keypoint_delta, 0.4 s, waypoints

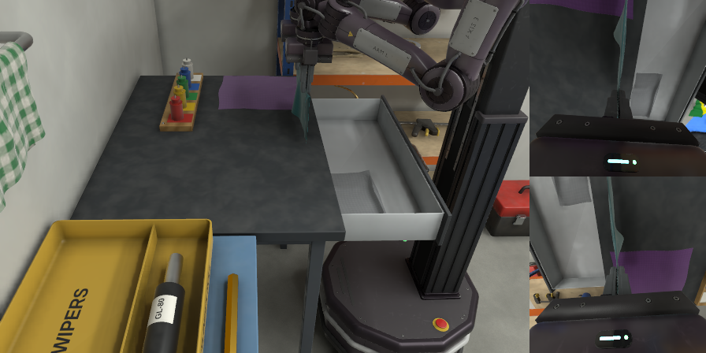R 106 480 1210, 0 100 0, -100 0 -4, 2. L 112 479 1060, -1 100 0, 100 1 3, 2. Base. Camera 1422, 1 58 81, 100 -1 0

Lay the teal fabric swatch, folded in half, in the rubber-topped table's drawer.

R568541549497501500506501501 L568541549497500500506500500 B500500500
